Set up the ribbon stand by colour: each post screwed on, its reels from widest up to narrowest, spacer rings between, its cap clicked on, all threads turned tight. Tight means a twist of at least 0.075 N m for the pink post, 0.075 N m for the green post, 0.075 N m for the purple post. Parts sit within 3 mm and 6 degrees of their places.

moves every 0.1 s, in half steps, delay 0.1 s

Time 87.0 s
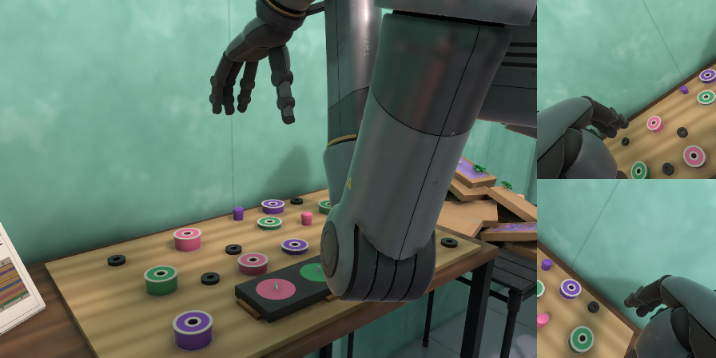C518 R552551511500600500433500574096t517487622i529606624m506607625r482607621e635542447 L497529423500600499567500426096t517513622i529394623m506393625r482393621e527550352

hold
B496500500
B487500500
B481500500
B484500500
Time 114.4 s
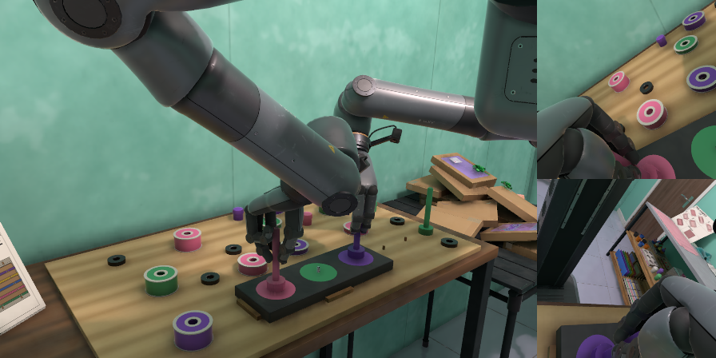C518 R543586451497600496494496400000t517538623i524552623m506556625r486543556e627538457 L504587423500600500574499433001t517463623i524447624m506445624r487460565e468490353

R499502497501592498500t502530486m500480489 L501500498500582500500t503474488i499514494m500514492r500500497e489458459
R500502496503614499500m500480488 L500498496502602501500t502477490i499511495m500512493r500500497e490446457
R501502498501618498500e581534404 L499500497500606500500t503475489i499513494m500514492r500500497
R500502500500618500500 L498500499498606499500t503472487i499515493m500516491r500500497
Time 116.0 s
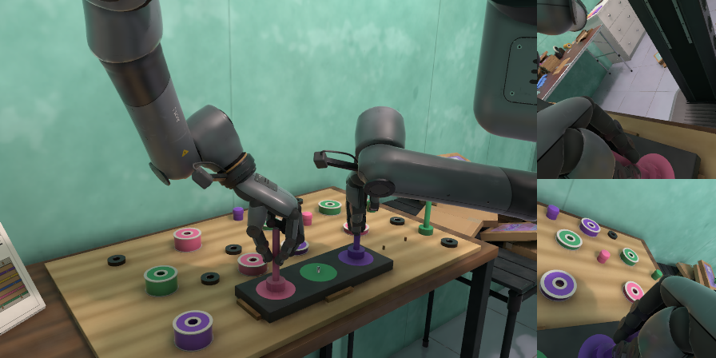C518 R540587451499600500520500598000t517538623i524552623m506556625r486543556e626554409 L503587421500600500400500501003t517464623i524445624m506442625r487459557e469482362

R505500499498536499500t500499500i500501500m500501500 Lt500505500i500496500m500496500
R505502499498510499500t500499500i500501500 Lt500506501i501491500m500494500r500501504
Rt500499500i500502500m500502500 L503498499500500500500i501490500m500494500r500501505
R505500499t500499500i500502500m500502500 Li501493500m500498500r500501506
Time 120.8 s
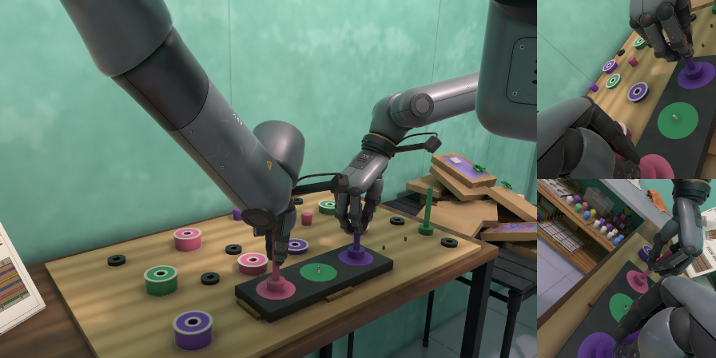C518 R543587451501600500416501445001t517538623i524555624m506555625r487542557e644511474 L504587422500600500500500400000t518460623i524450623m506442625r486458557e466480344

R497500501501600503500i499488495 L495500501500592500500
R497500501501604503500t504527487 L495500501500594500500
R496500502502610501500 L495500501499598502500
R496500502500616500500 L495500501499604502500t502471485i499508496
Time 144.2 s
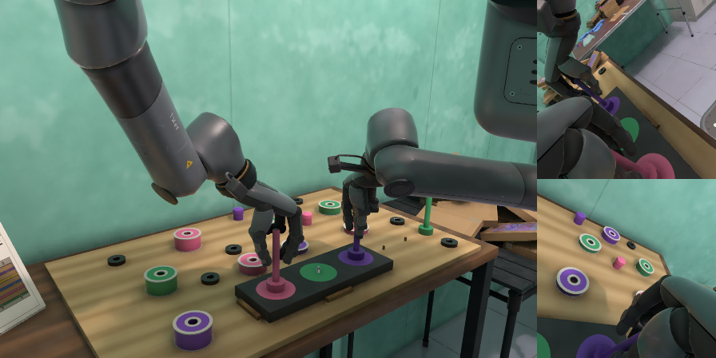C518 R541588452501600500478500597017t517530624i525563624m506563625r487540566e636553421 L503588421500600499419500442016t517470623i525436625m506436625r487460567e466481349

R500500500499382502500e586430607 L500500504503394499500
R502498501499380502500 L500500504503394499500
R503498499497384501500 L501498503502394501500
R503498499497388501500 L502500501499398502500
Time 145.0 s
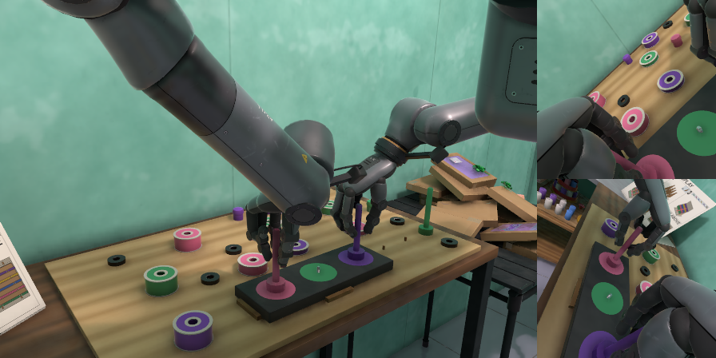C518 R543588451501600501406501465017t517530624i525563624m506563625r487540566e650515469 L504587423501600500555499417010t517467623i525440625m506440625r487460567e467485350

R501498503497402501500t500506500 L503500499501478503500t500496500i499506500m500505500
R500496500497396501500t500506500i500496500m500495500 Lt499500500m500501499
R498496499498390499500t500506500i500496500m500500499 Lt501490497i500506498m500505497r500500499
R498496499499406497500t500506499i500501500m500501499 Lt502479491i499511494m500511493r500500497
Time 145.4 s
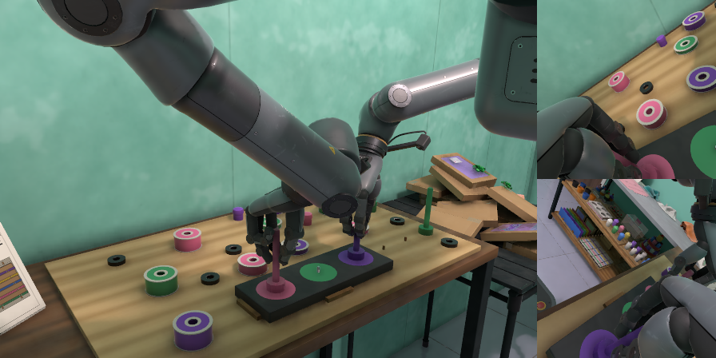C518 R543588452499600501454500411007t517536624i525560625m506560625r487540566e634508478 L504587423500600500575500433004t517465624i524445626m506442626r487460567e468489354

R501496498499450497500t501505498i500498499m500497499 Lt504470486i499515492m500516492
R501498498t502516493i499493497m500490496r500500498 Lt503478490i499511495m500512494r500500497
Rt503526488i499487496m500485494r500500497 Lt502482492i499508496m500511495r500500497
Rt503524490i499491497m500487495 Lt502482493r500500497
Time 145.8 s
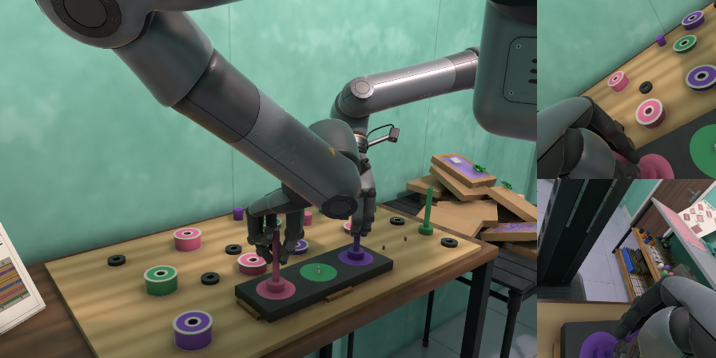C518 R543588452500600500495500400003t517538624i524557624m506559624r487540566e623509479 L504588423500600500574500433000t518462622i524447624m506443624r487460564e468490355

R501498498500524500500t503527487i499491496m500485493r500500497 L500498500500520500500r500500497
R501498498500570500500t504530485i499491496m500484492r500500497 L500498500500560500500
R499500497502602501500t503524489i500494497m500487493 L501498498500590500500t502480492r500499497e488452456
R499500497502608501500t502522490i500495498m500487494r500500497e594506478 L500498496500598500500t502477490i499510496m500512494e491460448
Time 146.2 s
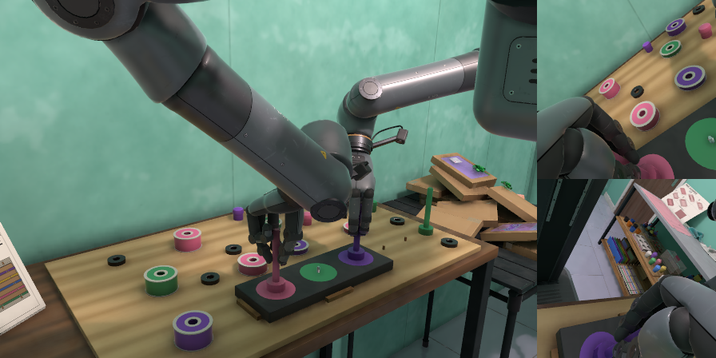C518 R543588452501600500472500404000t517540623i524554623m506558625r487540562e629509478 L504588423500600500559500419000t517462623i524447623m506444624r487460560e467487351

R499500497499606502500t503526488i499492497m500485493e593542454 L499498497498598499500t503473487i499512495m500515492r500499498
R497498498499602502500t503529486i499490496m500484492r500501497e583560440 L498498499498594499500r500499498
R496498500502598501500 L498500499501590498500t503472487i499513495m500517492
R495498501502600501500r500501498e548588408 L498498499501590498500i499512495r500499499
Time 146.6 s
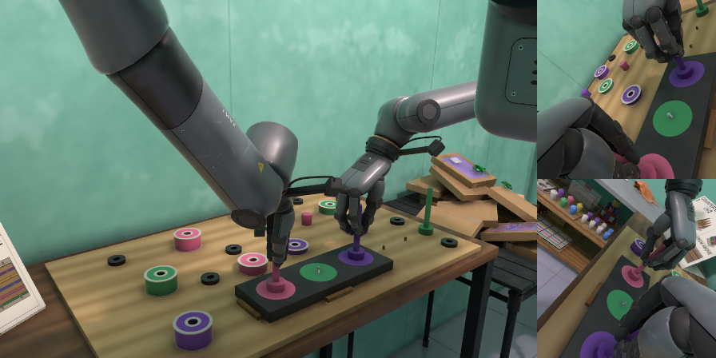C518 R543588451501600499412500453000t517540623i524555623m506558625r487541559e649516470 L504588422499600499491499400000t517462623i524448623m506443624r487459557e466479344

R495498501501604503500r500501499 L498500499500594500500
R494498503502610501500 L497500501497598501500
R494498506502616501500 L497500501497602501500
R495500509502618501500 L497502501498604499500
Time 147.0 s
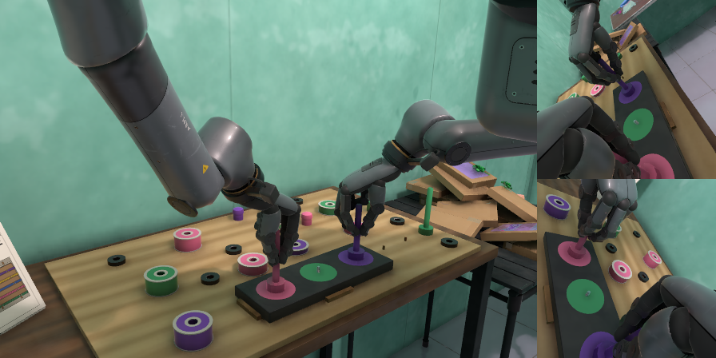C518 R542588450500600499404500528000t517540623i524554623m506558625r487542557e655536446 L504588421499600500428500431000t517462623i524448624m506443625r486458556e466479347

R497500510501618498500e422568388 L497500501500604500500t503473487i499511495m500516491
R497500510501618498500e403550405 L499500502499578502500t501487495i500505498m500508496
R498500511501618498500e390536414 L501500503497540501500t500501500i500499500m500501500
R499500509501618498500e381522422 Lt500501500m500499500
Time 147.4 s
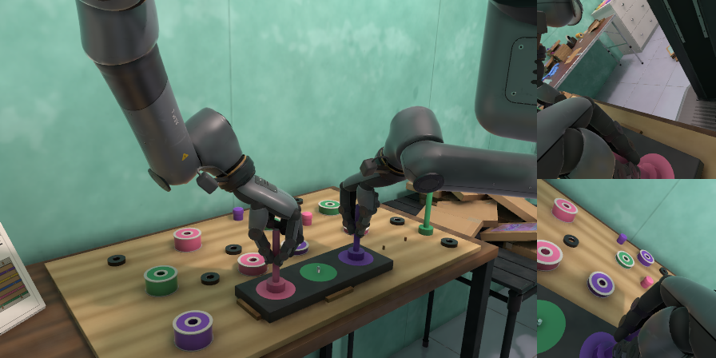C518 R541588450499600499461501592000t517539623i524554623m506557624r487542557e641552421 L503588421500600501400500495000t517462623i524448624m506443625r486458556e469482360

R499500509501618498500t503529486i499492497r500501499e376508438 L500500500499502502500t500501500i500499500m500498500
R500500507501588498500t501514495i500496499m500493497e409498473 Lt500501500i500498500m500498500
R501500505501544498500t500499500i500501500m500499500r500499500e458496501 Lt500503500i500497500m500497500
R503500506500514500500m500501500r500499501 Lt500506500i501490500m500495499r500501504
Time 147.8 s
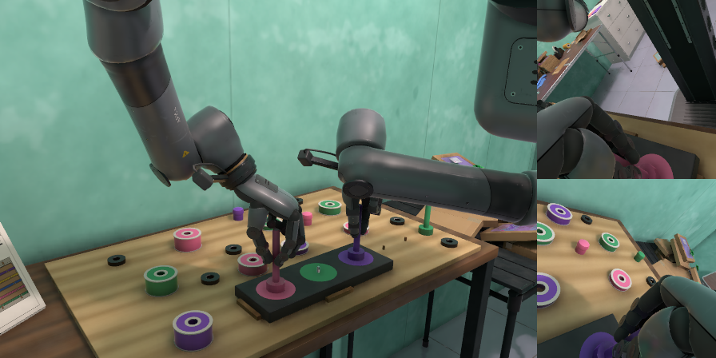C518 R540588451500600500539500592000t517539623i524554623m506557625r486543556e618554408 L503588421500600500400500501004t517464623i524446624m506440625r486458556e469482362

R502500504t500499500i500502500m500502500 Lt500505500i501489500m500495499r500501505
Rt500500499i500503500m500503500 L502500501i501493500m500497499r500501505
R500500500499500497500t500500499i500504500m500504500 Lm500499500r500501506
Rt500495499i501506501m500504500r500499504 Lm500501500r500501505
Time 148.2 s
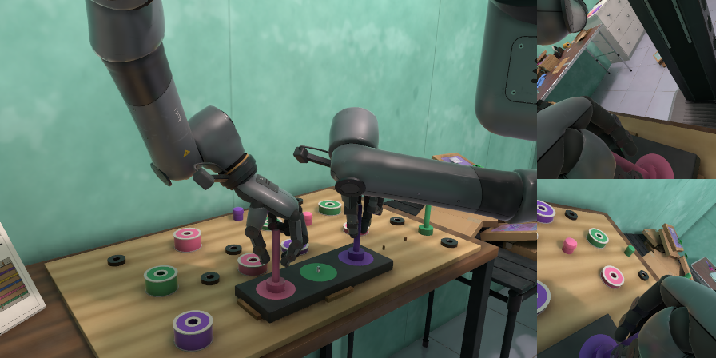C518 R541587452499600500545500589006t517534624i524556623m506559625r487542557e616554409 L503588421499600500400499501017t517470623i525436624m506435624r487459561e470482362

Rt500495499r500499505
Ri500504501m500502500r500498506 Lr500500502
R503500499500470500500t500499500i500503501r500499505 L502500501500470500500
R503500499500422500500r500500504e586504547 L500500504501422498500
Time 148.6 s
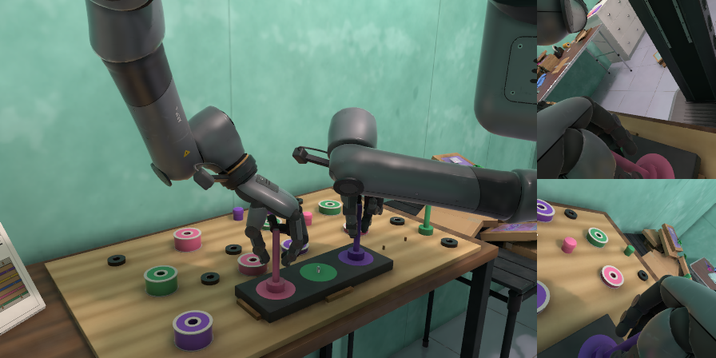C518 R541587452500600500545500589016t517530623i525561624m506563625r487540562e616554409 L503588421499600500400499501017t517470623i525436624m506436624r487460566e470482362

R504500498500390500500 L501498503501392498500
R505498496500382500500 L503498499501382498500
R504498498500382500500r500500501e613460588 L503498499501380498500
R503500499499382502500 L502498501501382498500
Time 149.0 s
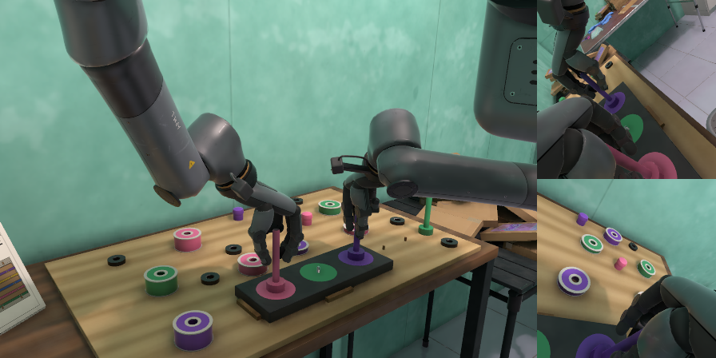C518 R541588452501600500475500597017t517530623i525563625m506563625r487540566e637553421 L503588422500600499424499435017t517470623i525436624m506436624r487460567e466480348

R502500501497382501500 L501498503500382500500
R500498500498380499500e558412624 L500500500500382500500
R500496500499384502500 L501500498502384501500
R499498502497388501500 L501502498502388501500e504544533
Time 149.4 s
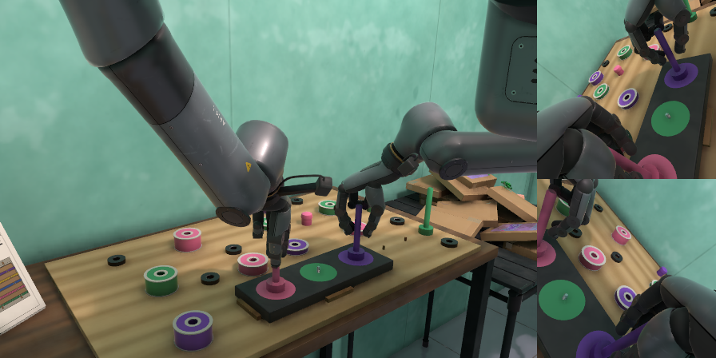C518 R542588451501600501409501541017t517530623i525563625m506563625r487540567e654538445 L504587423501600499502499400017t517470623i525436624m506436624r487460567e466479345

R499498502497394501500 L502502497499394502500
R500498504497402501500 L503500499499400502500e513556549
R501498505498406499500t500501500i500498500m500498500 L502500501499404502500m500502500
R501498505498404499500t500504500i500495500m500495500e429448551 L503500502499406502500t500497500i500503500m500504500e525558553
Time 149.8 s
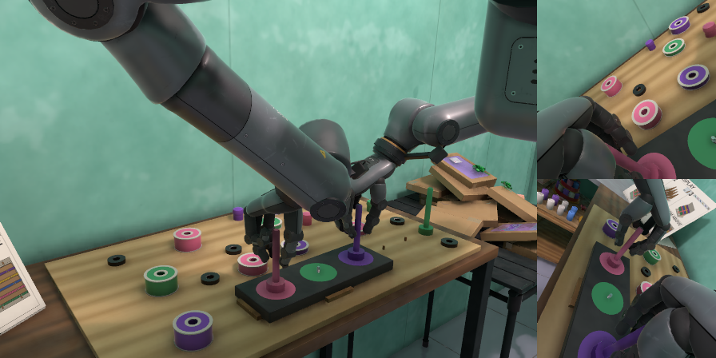C518 R543588451500600501407501464017t517530623i525563625m506563625r487540567e649515470 L504588422501600500574499432017t517470623i525436624m506436624r487460567e468490353

R499496502498402499500m500495500 L504500500500404500500m500505500
R497496498498396499500i500499500m500495500 L503498502500398500500m500505500e534562545
R498498499498388499500t500503501i500501500m500499500 L502500504499390502500t500497500i500503500m500505500
R498498499497410498500t500503501m500501500 L502498504499410502500m500505500e533552531
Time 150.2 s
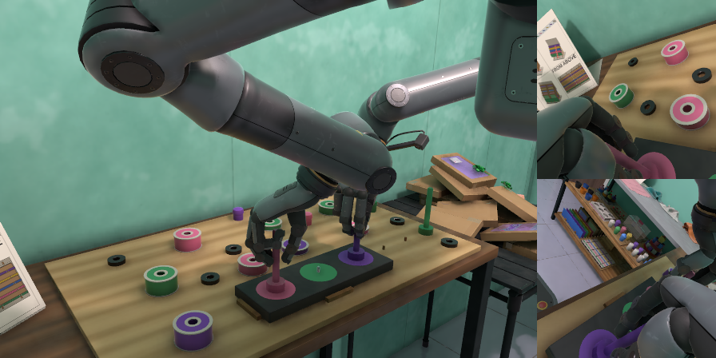C518 R543588452500600501455501411010t517533623i525560625m506559625r487540567e633508478 L504588423501600501600499500011t517467623i525438624m506441624r487460567e474502362

R498498499498456499500t500504500i500501500 L504500500499456502500t500497501i500503501m500501500
Rt500506500m500501500 L504498500t499497501i500503501m500499500
Rt500506500 Lt499496500i500504500
Rt500504498i500497499m500497499 Lt500494500i500500499
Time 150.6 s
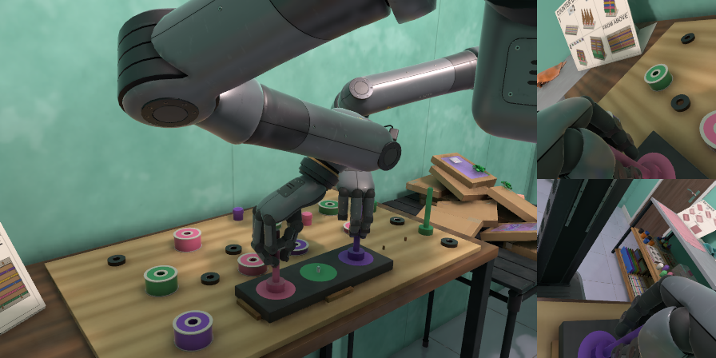C518 R542588452500600500495500400007t517537624i525562625m506559625r487540567e623509479 L504588423500600500592500540006t517464624i525441625m506443625r487460567e478509366

Rt502514494i499492497m500493497r500500498 Li500502499m500501500
R501500498500506500500t504525488i499486495m500487494r500500497 L500500500501504498500t501489496i499510497m500507497r500500499
R501498498500530500500t505531485i499486495m500485493 L499500497500530500500t503480491i499515495m500512494r500500497
R501498498500552500500t504529486i499487495m500487493r500500497 L499500497500554500500t503479490i499515495m500512494
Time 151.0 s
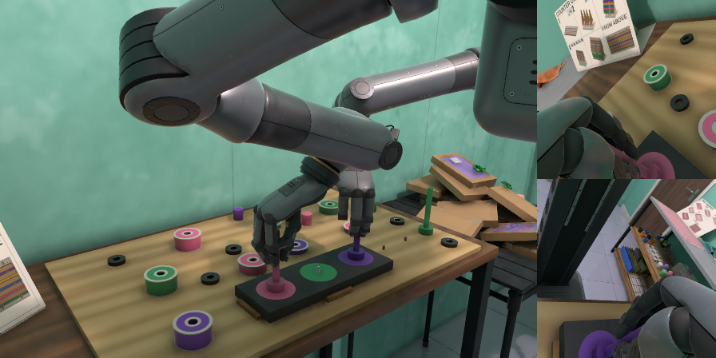C518 R543588452500600500493500400002t517539623i524558624m506557624r487540565e623509479 L504588423500600500592500538003t516461624i525440625m506442625r487460566e478509366

R501496498500548500500r500500497 L501500498500548500500t503478490r500500497
R501496498500534500500i499487495m500487493 L501498498500532500500t503475489i499515495m500511495r500500497e488476493
R499498497500526500500r500500497 L501498498500526500500t503477490r500500497
R499496497500524500500 L498500499500524500500t503479491i499514495m500510495r500500497
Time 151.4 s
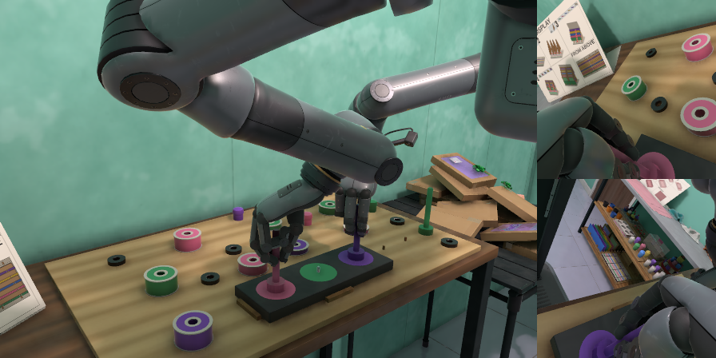C518 R543588452500600500462500408000t516540623i524557624m506557624r487540561e632509478 L504588423500600500600500506000t517460623i524442625m506445624r487460563e475504363

R499496497500524500500 L499500497500522500500t503478491r500500497
R498498499499528502500r500501498 L501500498500526500500i499513495
R498498499500544500500 L498500499500544500500r500499498
R498498499503562499500 L498500499501562498500r500499498e480456475
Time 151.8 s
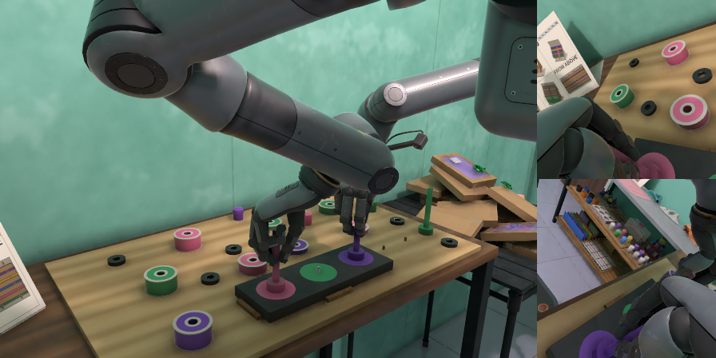C518 R543588452500600499445500417000t516540623i524557624m506557624r487541559e636509477 L504588423500600500599500487000t517461623i524443625m506445624r487460559e473501361

R497498501502570501500r500501498 L498500499500568500500t503476490
R497498501499570502500 L498500499500568500500t504473488i499515494m500511494r500499499
R495498501499560502500 L498500499498558499500t504470486i499517493m500513493
R495498501500548500500t509529485m500485492r500501500 L497500501498548499500t505469484i499518492r500499499e491470476
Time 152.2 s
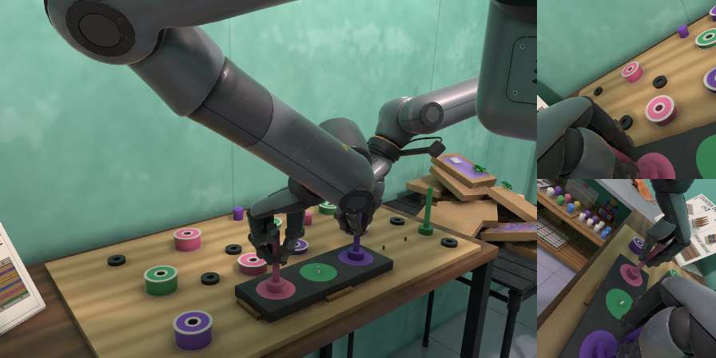C518 R543588451500600500412500452000t513540623i524556623m506558624r487542557e647510473 L504588422500600500581500442000t516461623i524443625m506445624r487458557e469492355

R495496504502544501500 L497500501500542500500t504472487i499516493
R495496504502544501500 L497500501501540498500t503478491i499513495m500509496e493472480
R494496506502544501500 L497500501501540498500t504475488i499514494m500511494
R494496506500542500500 L497500501500542500500t503476490i499513495m500510495
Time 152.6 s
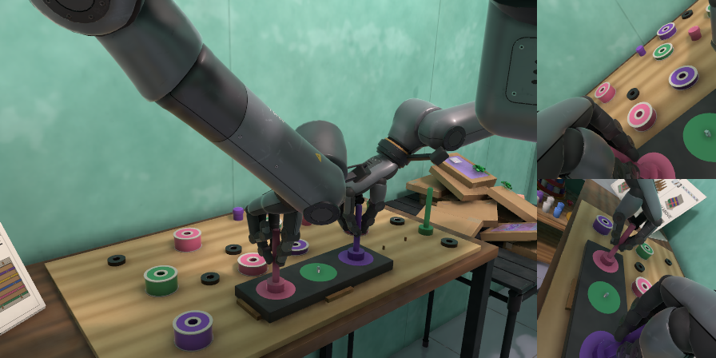C518 R543588451500600500401500485000t512540622i524555623m506558624r486543557e653519465 L504588422500600500557500418000t516461623i524443625m506445624r486457556e467486350

R494496506501542498500 L497500501500542500500t503477490m500509495
R496496507503544499500t513529486i499492497 L496500502498540499500t503476490m500510495
R496496507502544501500 L496500502498540499500t503473488i499515494m500511494e499478495
R499500502500490500500 L500500500500492500500t503472487i499516493m500511494
